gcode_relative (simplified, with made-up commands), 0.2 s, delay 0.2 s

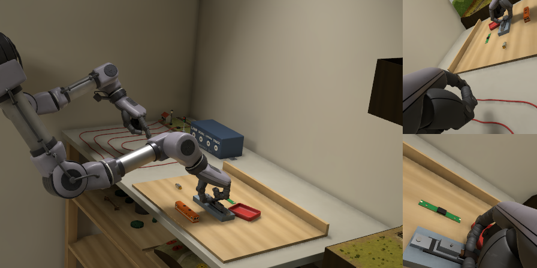R 597 -446 30, 9 -1 -100, 92 -37 9, 2, tips 15 32 109, 21 54 109, 5 44 70, -11 40 62, -27 38 56. L 622 12 81, 4 -11 -99, -52 85 -12, 0, tips 33 -78 95, 26 -110 121, 5 -40 64, -11 -37 59, -27 -36 54. Base. Camera -501 -1605 769, 63 71 -32, 77 -64 9

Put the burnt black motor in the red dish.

T1 G91 G1 X-0.2 Y0.0 Z3.5 A0.0 B0.0 C0.0 S0.0
T1 M100 (ring) 0.0 1.1 -0.5
T1 M100 (little) 0.0 1.0 -1.0
